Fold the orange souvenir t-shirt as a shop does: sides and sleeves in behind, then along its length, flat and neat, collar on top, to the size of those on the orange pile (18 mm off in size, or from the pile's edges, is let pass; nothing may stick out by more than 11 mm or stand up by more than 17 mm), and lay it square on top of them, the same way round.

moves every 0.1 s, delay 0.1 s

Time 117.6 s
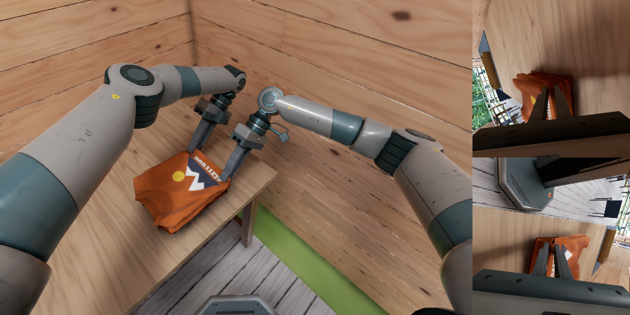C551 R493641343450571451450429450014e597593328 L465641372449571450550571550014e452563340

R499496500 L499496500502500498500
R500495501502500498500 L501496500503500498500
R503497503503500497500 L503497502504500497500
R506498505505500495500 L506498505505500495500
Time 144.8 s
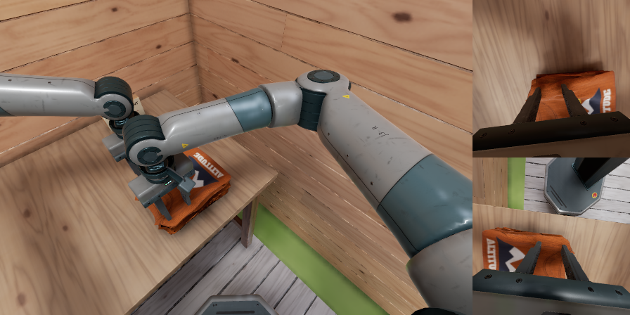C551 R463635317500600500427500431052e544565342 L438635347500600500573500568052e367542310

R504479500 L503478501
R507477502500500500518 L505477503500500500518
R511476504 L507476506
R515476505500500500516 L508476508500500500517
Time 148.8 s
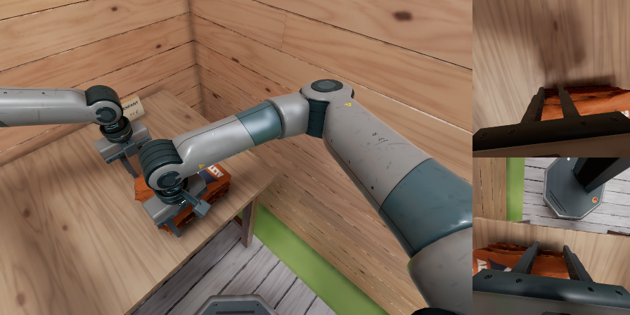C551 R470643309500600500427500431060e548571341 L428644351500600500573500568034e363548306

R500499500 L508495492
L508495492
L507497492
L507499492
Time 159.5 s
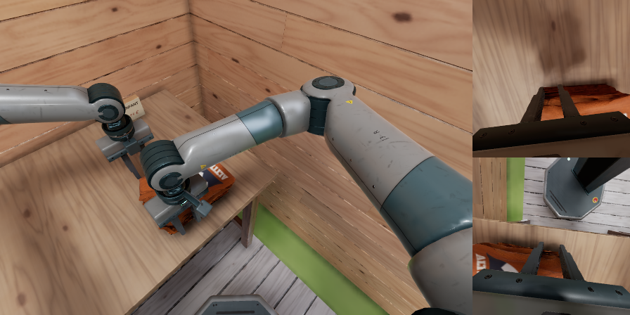C551 R472643308500600500427500432040e549569342 L429643353500600500573500569035e363547307

R506490496 L501488502
R506484499500500500513 L503484502500500500524
R507476502 L506478503
R508471504500500500514 L509473504500500501516
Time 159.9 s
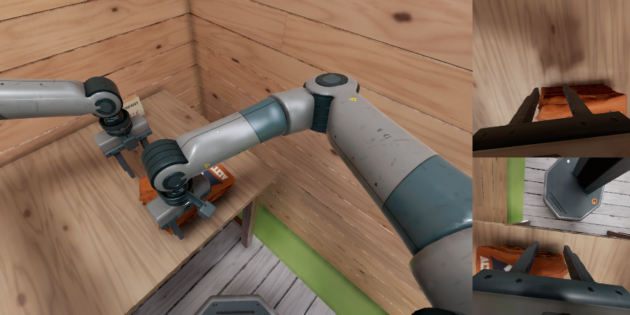C551 R473639307500600500427500431064e551566342 L429639354500600500573500569063e363544307

R508469506 L511471505
R508470507500500500516 L512471505500500500515
R506471510 L514472504
R505472513500500500514 L516473502500500500514e510485508
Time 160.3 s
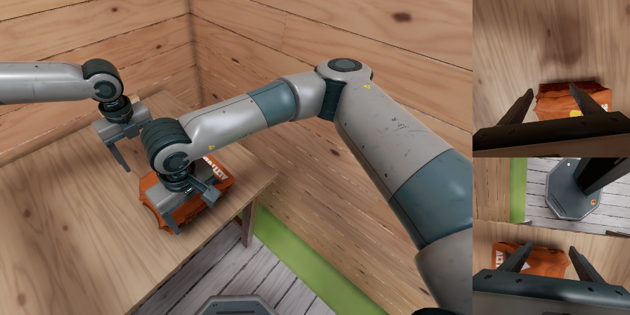C551 R476629310500600500427500431094e554559343 L432629356500600500573500569094e366540309

R503474516 L518474501
R503476518500500500512 L520475500500500500512
R502478518 L520477499
R501479518500500500508 L520479498500500500508
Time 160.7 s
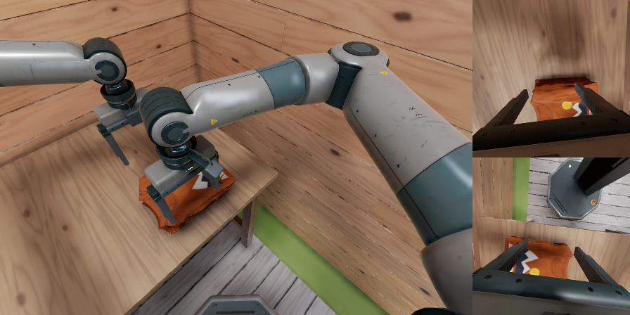C551 R477619316500600500427500431120e557552344 L439619356500600500573500569120e370534312

R501482517 L518482498
R501485515 L516484498
R501490509 L511489499
hold
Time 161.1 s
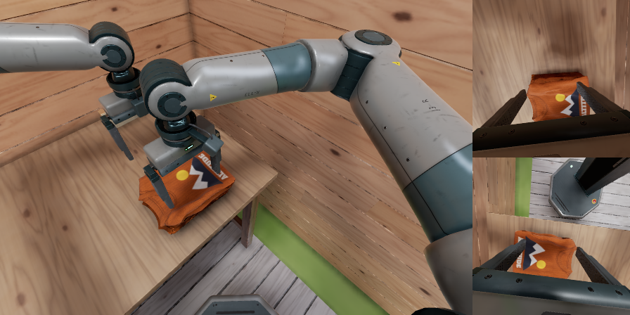C551 R477613322500600500427500431128e559549344 L445613356500600500573500569128e373531314

hold
hold
R503505504500500500491 L501505496500500500492
R507510510500500500480 L501510493500500500482
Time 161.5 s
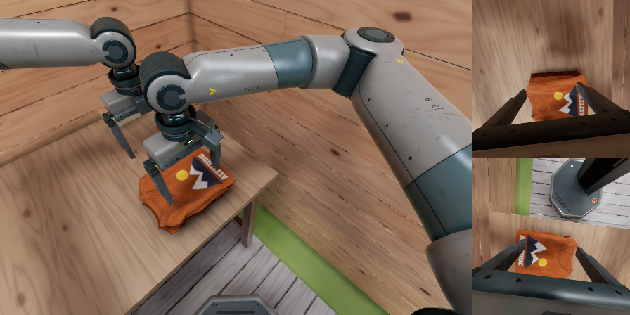C551 R477613323500600500427500431126e559549344 L446613356500600500573500569128e373531314

R510515515 L502515491
R511516518500500500485 L502516491500500500487e498506500
R512518519 L502518489
R512519519501500500484 L502519488500500500486
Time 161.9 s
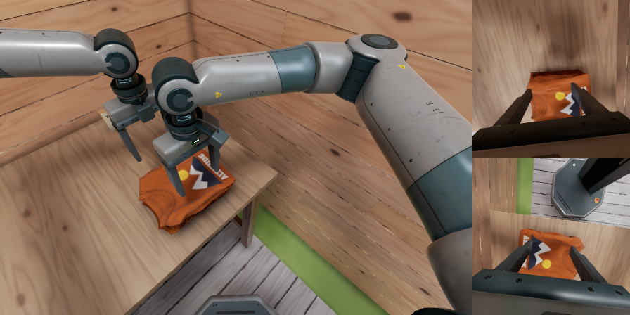C551 R480618329500600499427500431093e564553344 L446618353500600500573500569097e372534314

R512521520 L501521488
R511521519501500500482 L502521489501500500484
R511521518 L501520490
R510520515500500500482 L501520490500500500484
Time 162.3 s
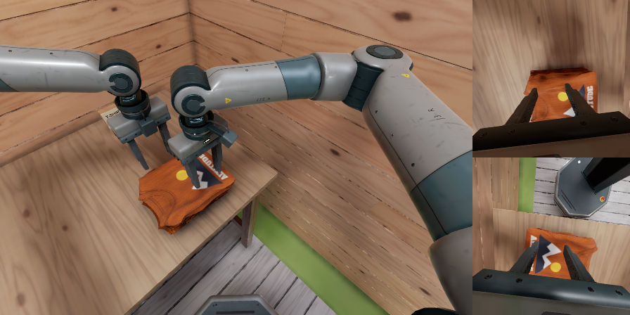C551 R484626336500600500427500431059e569558344 L446626349500600500573500569067e372538314

R508519512 L501518493
R505517508 L501517495
R503516504 L501515496
R502514501 L501514498
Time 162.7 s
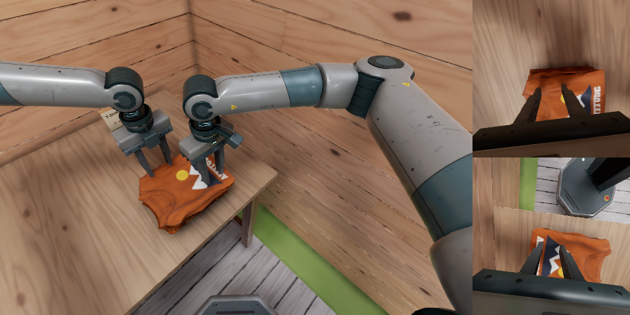C551 R486633341500600500427500431041e571562343 L446633347500600500573500569051e371542314

R501513499 L501513499
R501512498 L502511499
R501510499 L501509499500500500497e503502503
R501509499 L501508499e503503503
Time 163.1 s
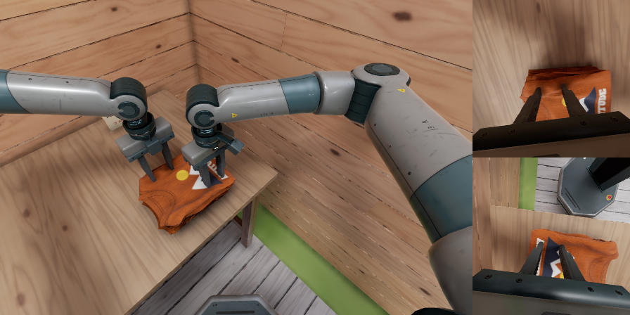C551 R486638341500600500427500431041e571565343 L446638347500600500573500569049e372545315

R501507499500500501497 L501507499
R501506499500500501508 L501507499
R501504499 L501505499
R501504499 L501504499
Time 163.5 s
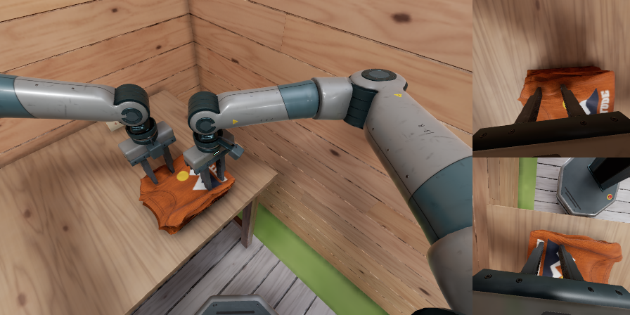C551 R486642341500600500427500431039e571567343 L446641347500600500573500569048e372546316

L501503499500500500503
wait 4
L501502499
R501501499 L501501499
R500501500 L500501499
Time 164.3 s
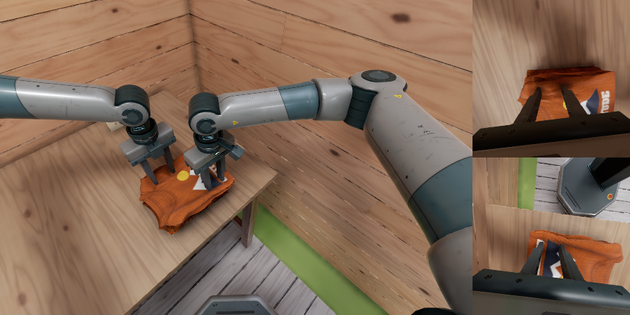C551 R486642341500600500427500431039e571567343 L446641348500600500573500569050e372546316

L499501499
R499501500 L498501498500499500500
R498501500500499500500 L498501498
R497501500 L497501498
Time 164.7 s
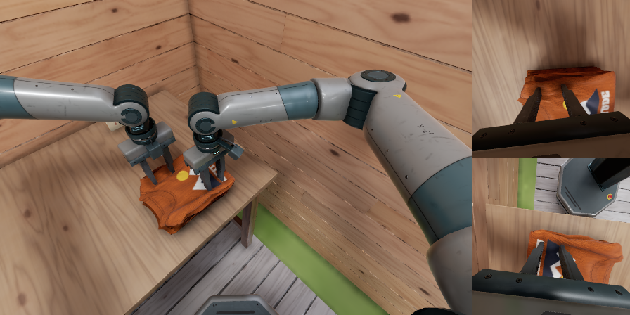C551 R486642341500600500428500431039e570567343 L445641347500600500572500569051e372546315

R497501500 L496501498500499501497
R497501500501499500500 L495501498
R496501500 L495501498500498500500
R496501500
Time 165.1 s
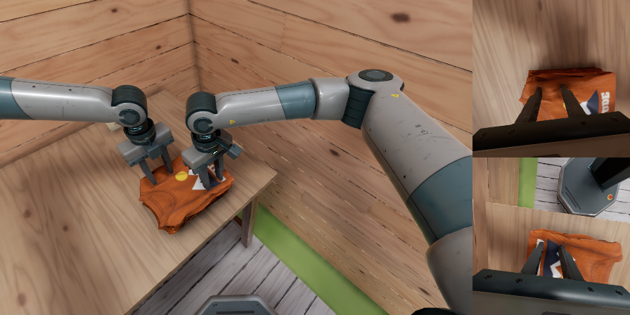C551 R485642341500600500428500430039e569567343 L444641347500600500571500570048e371546315

R496501500500499500500 L496501499
R497501500 L496501499500499501500
R497501500500499501500
R498501500500499501500 L497501498500499501503
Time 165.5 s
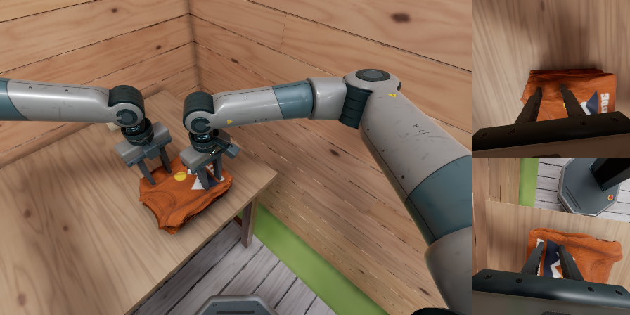C551 R484642342500600500429500429039e568567343 L443641347500600500570500571048e370546314

hold
R499498499 L499499499
R499496499 L499497499500501501500
R499493499500501500500 L499494499
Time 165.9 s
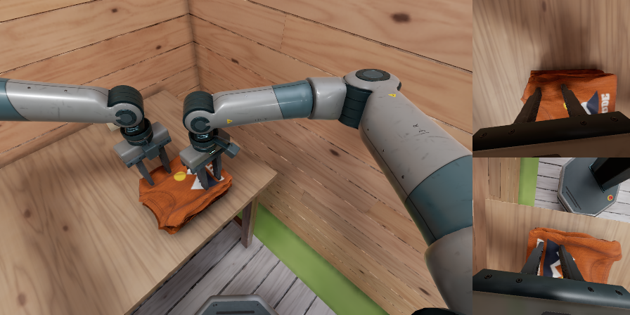C551 R483641342500600500430500429039e568566343 L443641347500600500570500571051e370546314

R500490499500502500500 L500491499500502500497
R500487499 L500487499500502500500
R501485499501502500507 L501485499500502500506
R501483499 L501483499
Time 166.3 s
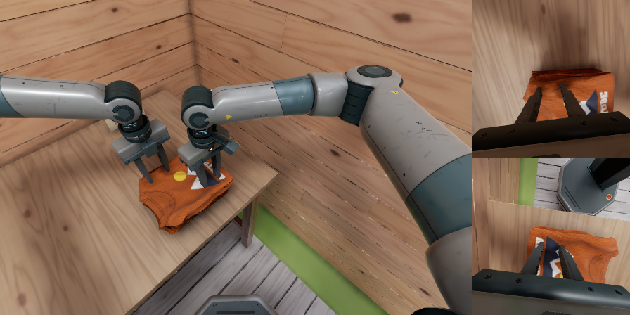C551 R483637341500600500428500431041e568564343 L443637347500600500572500569048e369544313

R501481498500501500526 L502482499500501500526
R500479494 L502480501
R498478490500500500520 L502478503500501500517e502487500
R496477485 L502477506
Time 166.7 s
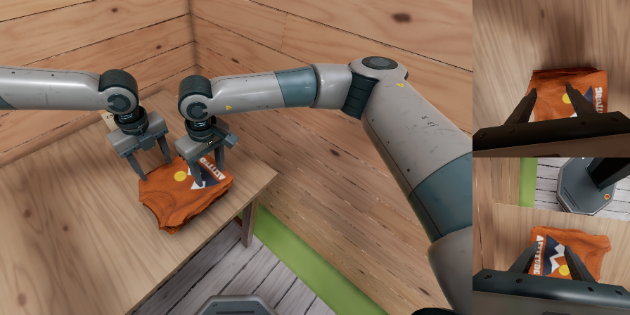C551 R483630340500600500427500431087e568559343 L443630347500600500573500569091e369540312

R494476481500500500517 L503475508500500501516
R493474477 L504475511
R492475475500500500514 L505475512500500500512
R492477473 L505476512
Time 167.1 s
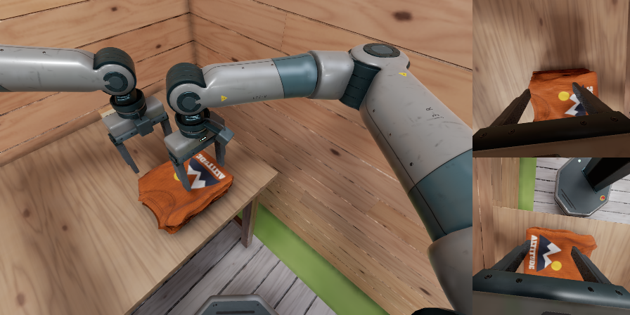C551 R480621333500600500427500431118e564554344 L444621351500600500573500569119e371535313

R492478475500501500511 L504477511500500500509
R494481476 L503480510
R494483480 L503483509
R497489487 L503488506
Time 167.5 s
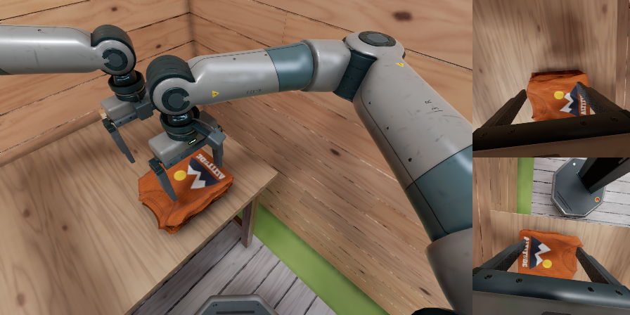C551 R477614324500600501427501432128e559549344 L445614355500600500573500569128e373532314

R499495493
hold
hold
R501499499
L501500499500500500491
